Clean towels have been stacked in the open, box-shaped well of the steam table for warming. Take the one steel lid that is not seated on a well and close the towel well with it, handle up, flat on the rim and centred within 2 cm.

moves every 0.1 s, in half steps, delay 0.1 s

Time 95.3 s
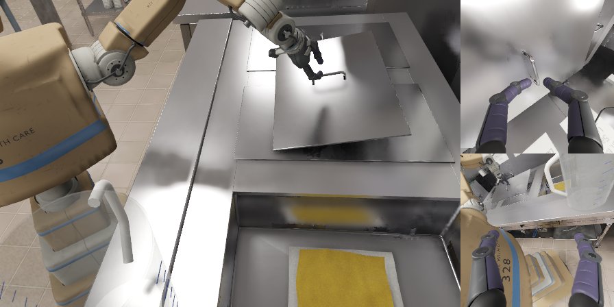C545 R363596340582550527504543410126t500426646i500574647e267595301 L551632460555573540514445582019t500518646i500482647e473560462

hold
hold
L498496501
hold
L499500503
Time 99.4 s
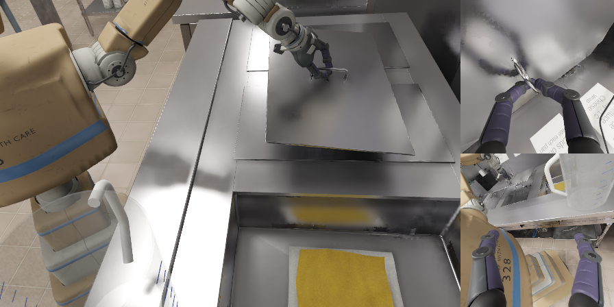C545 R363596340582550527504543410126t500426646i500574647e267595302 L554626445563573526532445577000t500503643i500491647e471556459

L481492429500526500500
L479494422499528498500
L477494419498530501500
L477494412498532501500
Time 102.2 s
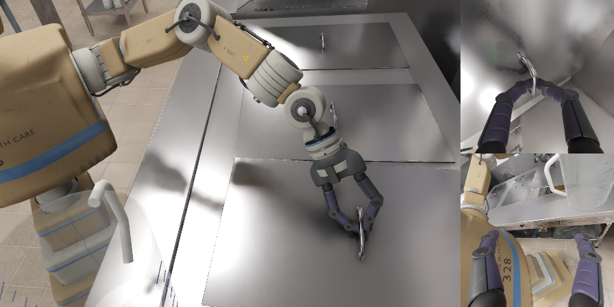C545 R363596339582550527504543410126t500426646i500574647e267595302 L548636332539573444582445486000t500503644i500491647e481574412

L496524493500504500500
L492524503
L491522508
L491518511
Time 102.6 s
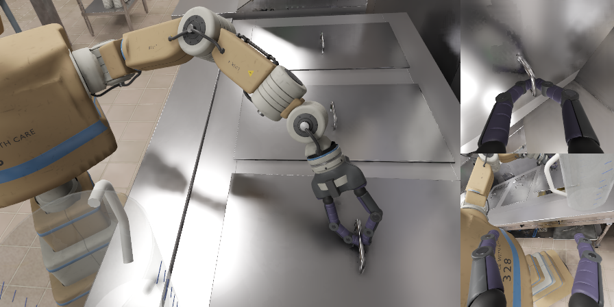C545 R363596340582550527504543410126t500426646i500574647e267595302 L548643330538573444582445484000t500503644i500491647e482578412

L491516511i500513494
L491514508
L493510507
L493508504
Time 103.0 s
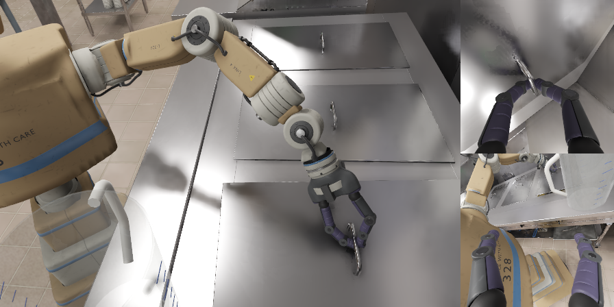C545 R363596340582550527504543410126t500426646i500574647e267595302 L547648332538573443582445484000t500503644i500491647e483579413

L495508503t500497498i500510496
L495502503t500499500i500504499
L493496504t500501500i500499500
Lt500503500i500497499
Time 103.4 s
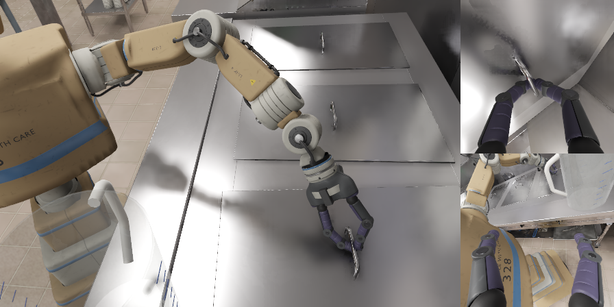C545 R363596340582550527504543410126t500426646i500574647e267595302 L546650332538573444582445484000t500503644i500490647e483580413

Lt500505500i500497499
Lt500517501i500487498
Lt500517501i500487498
L495498503t500512501i500488498
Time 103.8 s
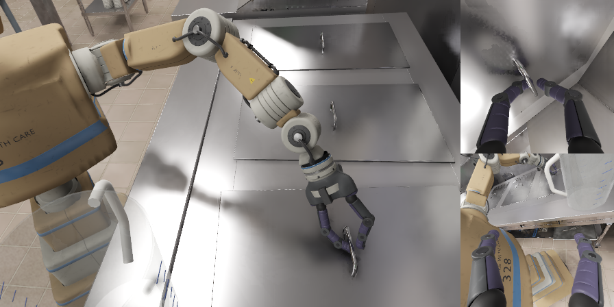C545 R363596340582550527504543410126t500426646i500574647e267595302 L546649332538573443582445484017t500515645i500481647e483579413

Lt500505501i500498500
Lt500502501i500502501
L494488509
L487478516
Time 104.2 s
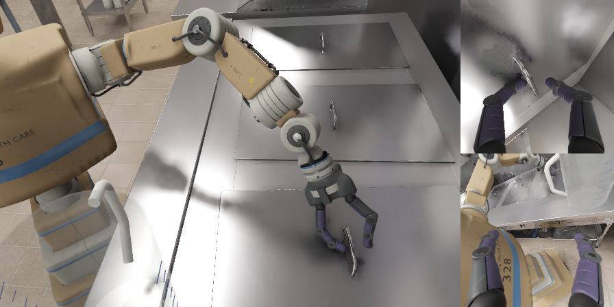C545 R363596340582550527504543410126t500426646i500574647e267595302 L546649333538573443582445484031t500523646i500475646e483579414

L480460528
L474446537t500507500i500494500
L470430545t500519500i500482500
L468424546t500529500i500471500
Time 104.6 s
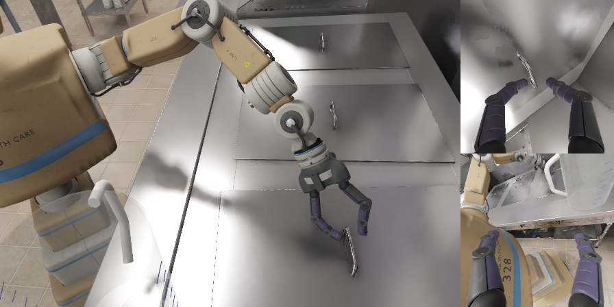C545 R363596340582550527504543410126t500426646i500574647e267595302 L542643337538573443582445485033t500525646i500475647e483573421

L470424542t500534500i500465500
L474434537t500533500i500468500
L480450528t500522499i500477499
L486466519t500509499
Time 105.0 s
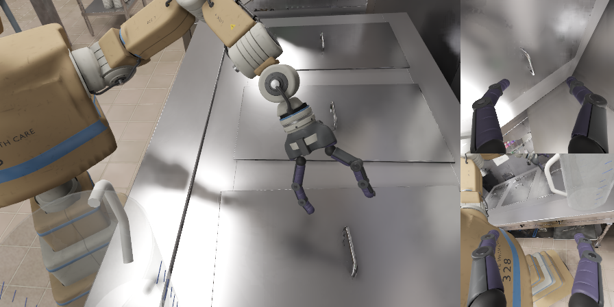C545 R363596340582550527504543410126t500426646i500574647e267595302 L537629346538573443582445484110t500565647i500438648e480563432

L492480510t500502499
L496492505
hold
hold
